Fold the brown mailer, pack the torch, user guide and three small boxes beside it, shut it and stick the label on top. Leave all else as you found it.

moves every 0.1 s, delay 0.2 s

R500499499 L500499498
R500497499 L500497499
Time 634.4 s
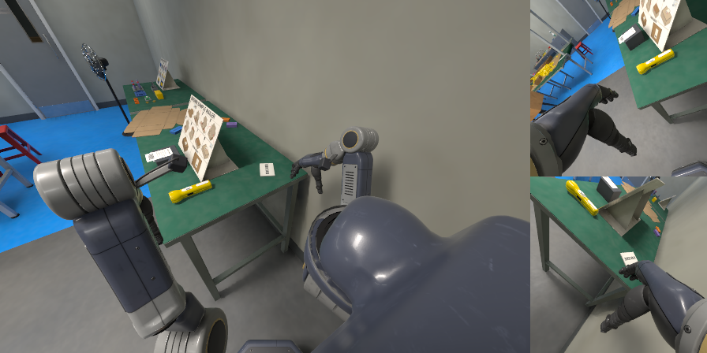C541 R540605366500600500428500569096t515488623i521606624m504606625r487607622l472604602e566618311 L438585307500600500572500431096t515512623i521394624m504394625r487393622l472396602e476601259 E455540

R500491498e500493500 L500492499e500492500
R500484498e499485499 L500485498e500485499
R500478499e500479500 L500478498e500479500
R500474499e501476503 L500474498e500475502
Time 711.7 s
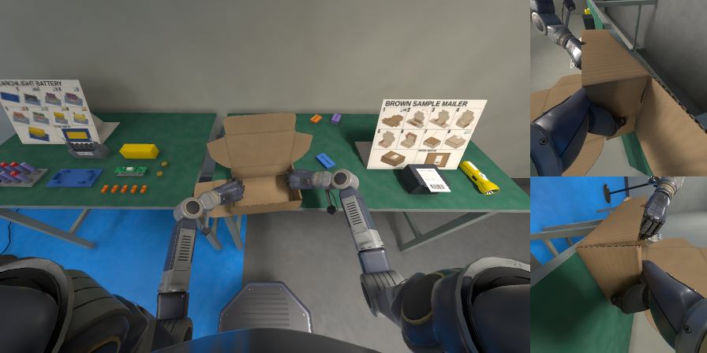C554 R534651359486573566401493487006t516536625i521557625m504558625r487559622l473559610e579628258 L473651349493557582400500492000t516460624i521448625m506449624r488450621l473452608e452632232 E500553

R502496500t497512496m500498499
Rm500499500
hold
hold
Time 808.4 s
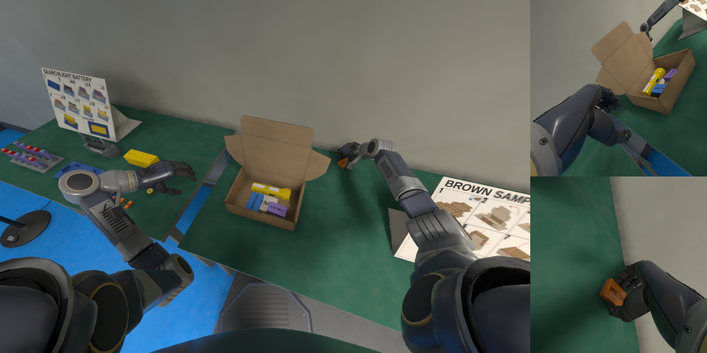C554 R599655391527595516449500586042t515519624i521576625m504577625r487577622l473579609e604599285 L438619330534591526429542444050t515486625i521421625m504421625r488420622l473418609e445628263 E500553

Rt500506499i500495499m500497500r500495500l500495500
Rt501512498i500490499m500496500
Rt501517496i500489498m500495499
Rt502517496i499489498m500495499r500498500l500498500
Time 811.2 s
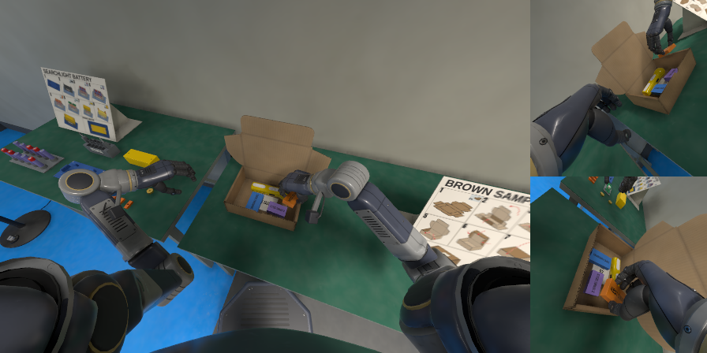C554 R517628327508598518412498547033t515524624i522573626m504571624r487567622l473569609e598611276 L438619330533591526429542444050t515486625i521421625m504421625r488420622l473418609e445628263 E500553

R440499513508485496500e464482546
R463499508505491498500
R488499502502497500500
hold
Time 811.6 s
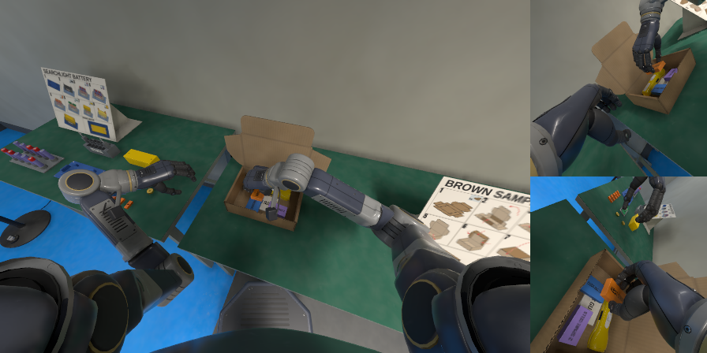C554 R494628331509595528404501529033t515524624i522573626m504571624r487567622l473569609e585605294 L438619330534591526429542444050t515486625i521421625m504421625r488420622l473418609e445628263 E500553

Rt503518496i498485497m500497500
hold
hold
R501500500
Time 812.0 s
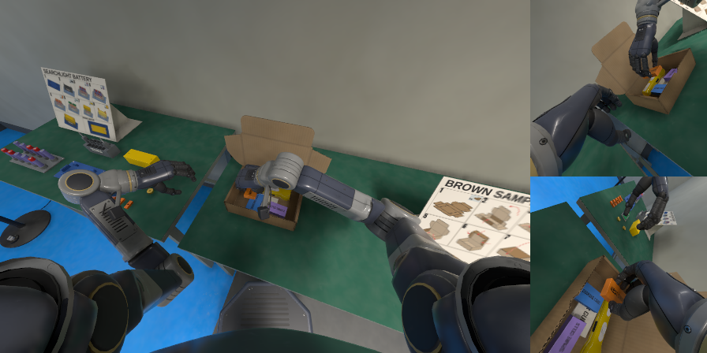C554 R493628332509595529404500528033t516525624i521574626m504571625r487567622l473569609e585605294 L438619330534591526429542444050t515486625i521421625m504421625r488420622l473418609e445628263 E500553

R502500500
hold
hold
hold
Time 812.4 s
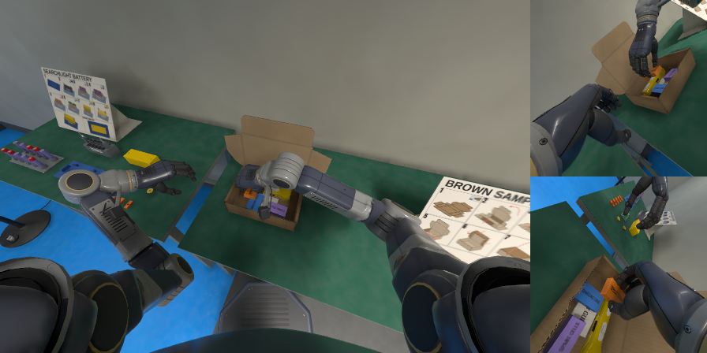C554 R494628332509595529404500528033t516525624i520574626m504571625r487567622l473569609e585605294 L438619330534591526429543444050t515486625i521421625m504421625r488420622l473418609e445628263 E500553

R500517499
R500535499
R500538498
R501533499t501517495
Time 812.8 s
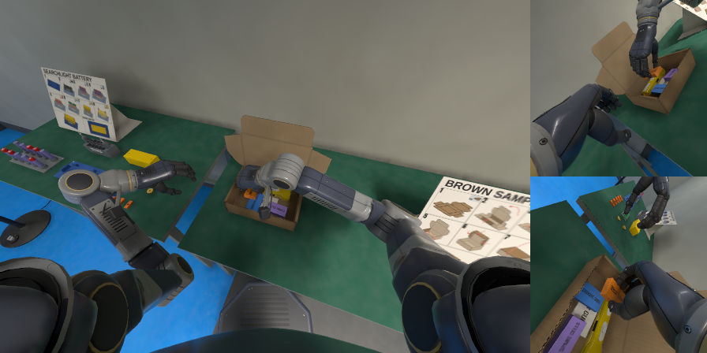C554 R494633332509595529404500528033t516525624i520574626m504571625r487567622l473569609e585608290 L438619330534591526429543444050t515486625i521421625m504421625r488420622l473418609e445628263 E500553

R500526499e502508490
R500518499t500513497i500488498m501498500
R500509499t500504499i500496499m500499500
Rt500499500i500501500m500501500r500501500l500501500
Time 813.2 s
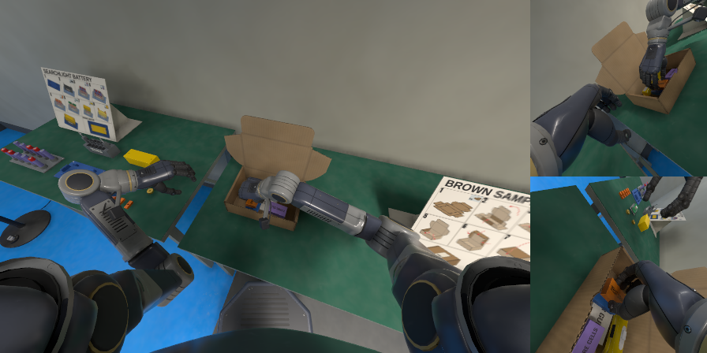C554 R493646332509595529404500528033t516525624i520574626m504571625r487567622l473569609e586612285 L438619330534591526429543444050t515486625i521421625m504421625r488420622l473418609e445628263 E500553

Rt501498500i500502500m500502500r500503500l500503500
Rt501497500i500503500m500504500r500504500l500504500
Rt501496500i500504500m500505501r500505500l500505500
R501500499t500490500i500506500m500510501r500511500l500510500
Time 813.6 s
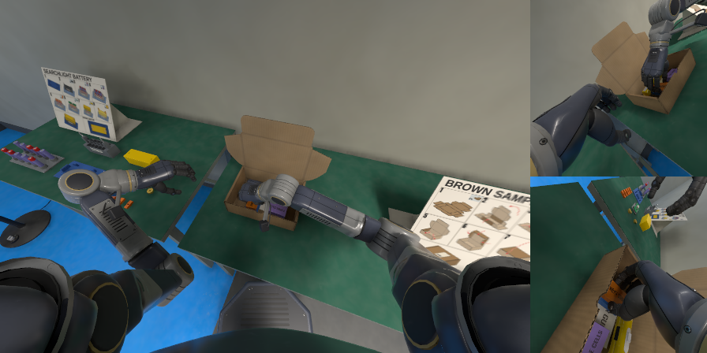C554 R493648332508595529404500528037t516522624i521576626m504572624r487569622l473571609e586613285 L438619330534591526429543444050t515486625i521421625m504421625r488420622l473418609e445628263 E500553

Rt499492500i500503499m500506500
Rt499495500m500503500l500507500
hold
hold
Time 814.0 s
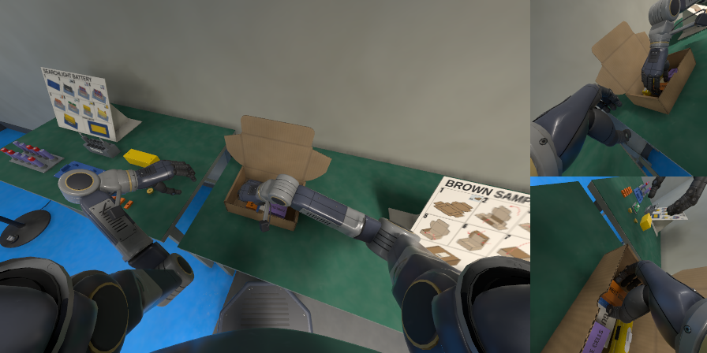C554 R493648332509595529404500528052t516514624i521581626m504581625r487580622l473580609e586613285 L438619330534591526429543444050t515486625i521421625m504421625r488420622l473418609e445628263 E500553

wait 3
R501495499
R501472499
R505449498501499500500t499501500i500499500m500499500r500499500
R521448491505495499500e518482508
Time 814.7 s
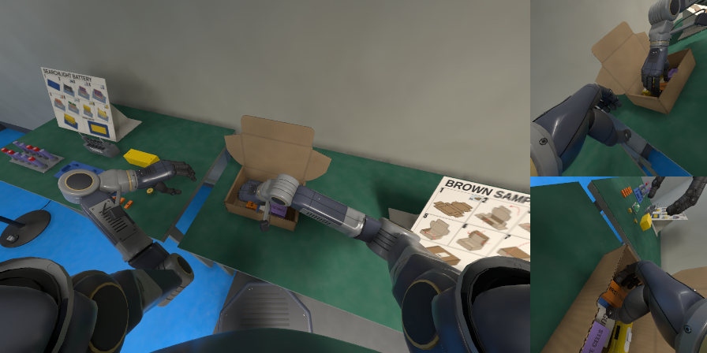C554 R494643332509595529404500528052t516513624i521581625m504580625r487581622l473582609e586611287 L438619330534591526429543444050t515486625i521421625m504421625r488420622l473418609e445628263 E500553

R540459485509492498500e536487488
R554471480511489497500e547493467
R556480479512489497500e548494455
R536490486507493498500e531496467
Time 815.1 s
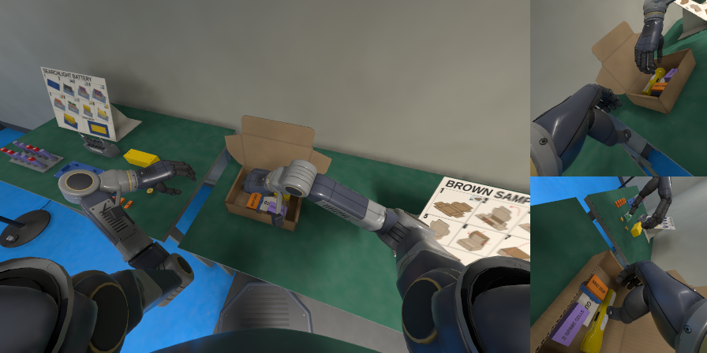C554 R509624327507591541402499517050t515514624i521580625m504580625r487580622l473582609e600606282 L438619330534590526429543444050t515486625i521421625m504421625r488420622l473418609e445628263 E500553

R512498495502497499500
R500501500
hold
hold
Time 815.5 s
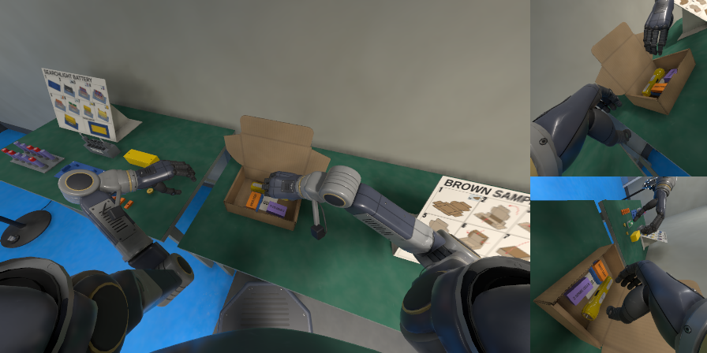C554 R517622325505588548401499511050t515514624i521580625m504580625r487580622l473582609e607605274 L438619330534591526429542444050t515486625i521421625m504421625r488420622l473418609e444628263 E500553

hold
R502499498
R501499498
hold
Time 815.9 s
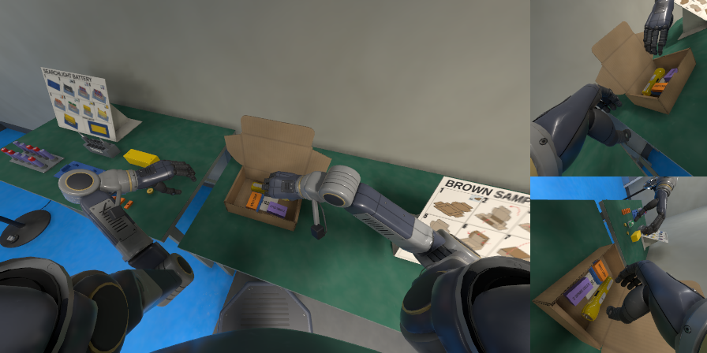C554 R517622325505588548401500511050t515514624i521580625m504580625r487580622l473582609e607605274 L438619330534591526429542444050t515486625i521421625m504421625r488420622l473418609e445628263 E500553

hold
hold
B499501499
B495506490
B486516474
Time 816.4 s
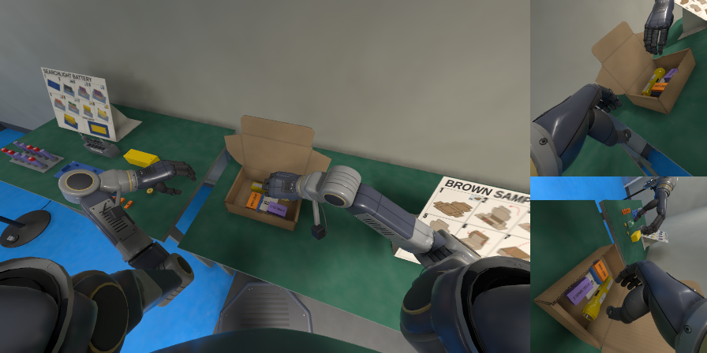C554 R518621324505588548401500511050t515514624i521580625m504580625r487580622l473582609e607605274 L438619330534591526429542444050t515486625i521421625m504421625r488420622l473418609e445628263 E500553

B477528457
R497498495 B471536445
B468541439
B467541438
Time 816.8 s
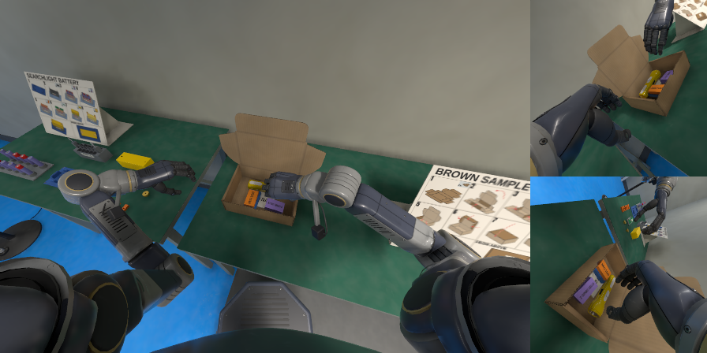C554 R517622324505588547401499511050t515514624i521580625m504580625r487580622l473582609e605605268 L438619329533591526429542444050t515486625i521421625m504421625r488420622l473418609e442628261 E500553

B471537443
B477529455
B485518471
hold
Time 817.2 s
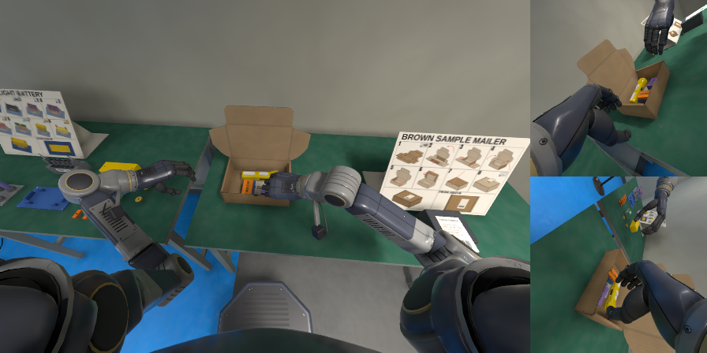C554 R518621325505588548401500511050t515514624i521580625m504580625r487580622l473582609e608605273 L439619331534590526429543444050t515486625i521421625m504421625r488420622l473418609e445628264 E500553

hold
hold
hold
hold
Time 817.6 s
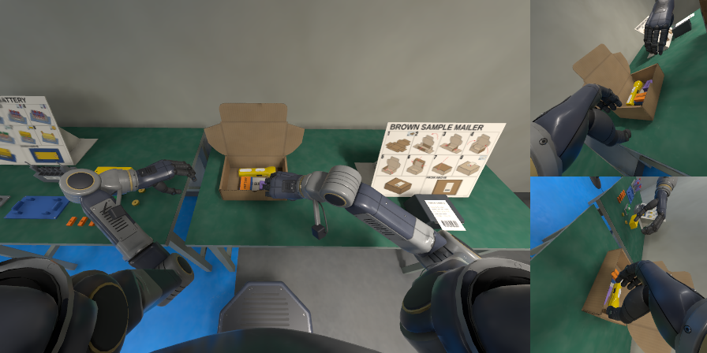C554 R518622325505588548401500511050t515514624i521580625m504580625r487580622l473582609e608605274 L439619330533591526429542444050t515486625i521421625m504421625r488420622l473418609e445628263 E500553

hold
hold
hold
hold
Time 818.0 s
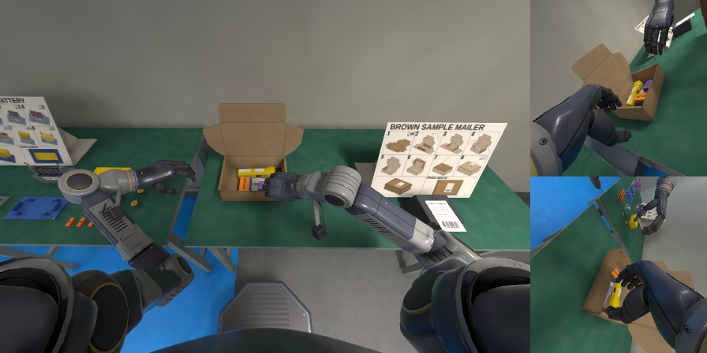C554 R518621324505588548401500511050t515514624i521580625m504580625r487580622l473582609e608605274 L438619330534590526429543444050t515486625i521421625m504421625r488420622l473418609e445628263 E500553

Re493509496
Re482523489
Re474530485
Re470529485
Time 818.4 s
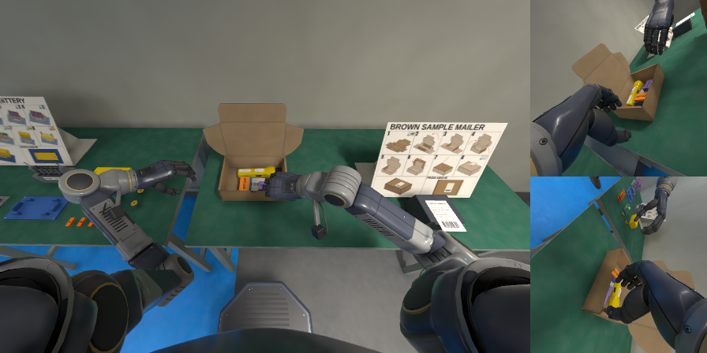C554 R518622324505588548401500511050t515514624i521580625m504580625r487580622l473582609e604610271 L438619330534591526429542444050t515486625i521421625m504421625r488420622l473418609e445628263 E500553

R500499499e469526486
Re468523486
Re468520487
Re470517488
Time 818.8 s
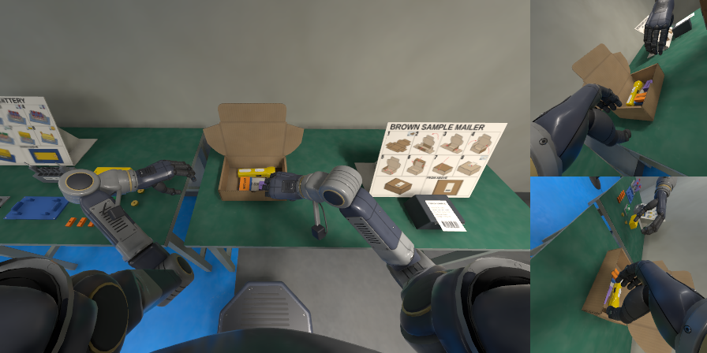C554 R518621324505588548401500511050t515514624i521580625m504580625r487580622l473582609e591621264 L438619330534591526429542444050t515486625i521421625m504421625r488420622l473418609e445628263 E500553

Re472514490
Re474511491
Re478508493
hold
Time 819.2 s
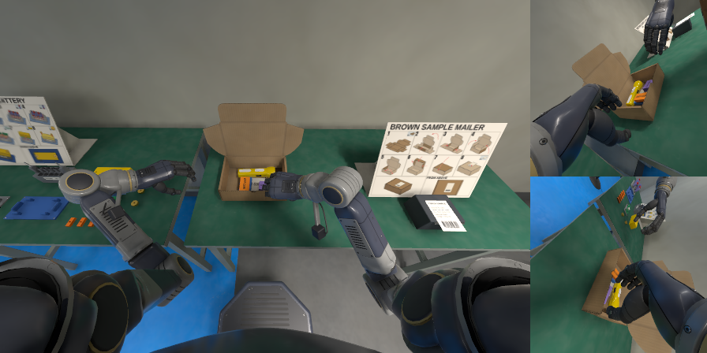C554 R518621324505588548401500511050t515514624i521580625m504580625r487580622l473582609e578628259 L438619330534591526429542444050t515486625i521421625m504421625r488420622l473418609e445628263 E500553

hold
R501500499
hold
hold
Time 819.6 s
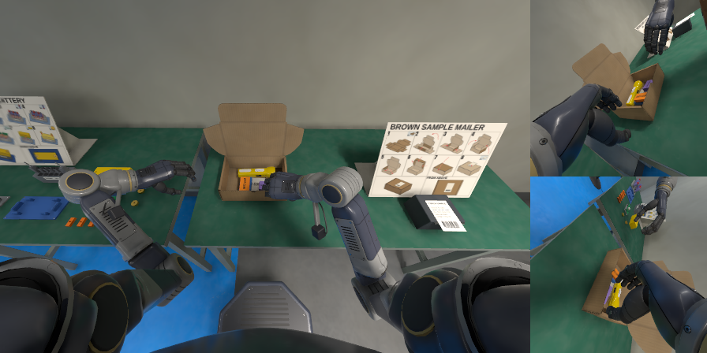C554 R518621324505588548401500511050t515514624i521580625m504580625r487580622l473582609e575629258 L438619330534591526429543444050t515486625i521421625m504421625r488420622l473418609e445628263 E500553

L502497506505505503500
L504495513509511505500e489496508
L506495516510513506500e484495508
L505495516511513506500e485494509
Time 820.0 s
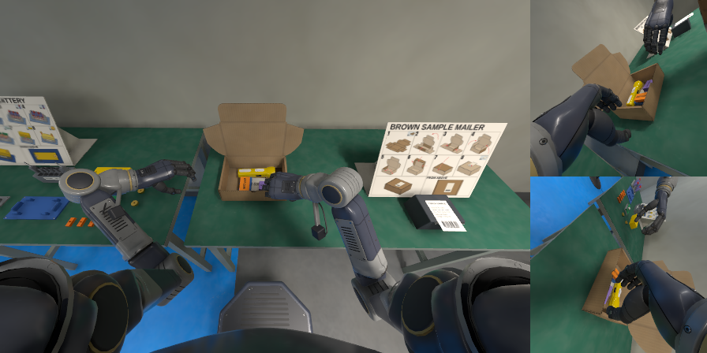C554 R518622324505588548401500511050t515514624i521580625m504580625r487580622l473582609e575629258 L439618332532590529425543450050t515486625i521421625m504421625r488420622l473418609e443627265 E500553

L505494516511513506500e488493511
L505494516511512507500e488492511
L505495516511512507500e487492510
R502499502501499500500 L504495516511513506500e485491510
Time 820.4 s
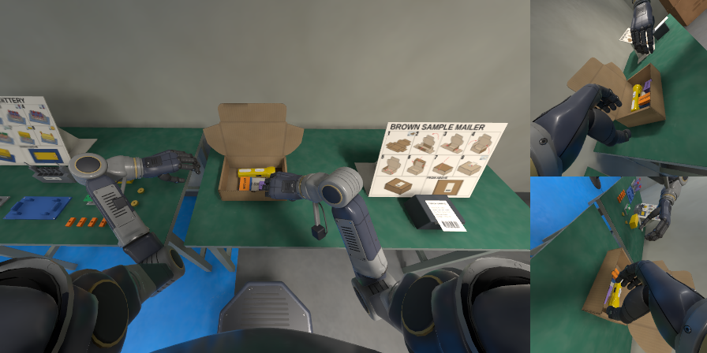C554 R518622324505588548401500511050t515514624i521580625m504580625r487580622l473582609e575629258 L441616340530588536413541473050t515486625i521421625m504421625r488420622l473418609e437624269 E500553

R508495514503493501500 L504494516511513506500e484490511
R516492528505487501500 L504494516511513506500e487490512
R520490534506485501500 L505495516511513506500
R520489535506484502500 L506495516511512506500
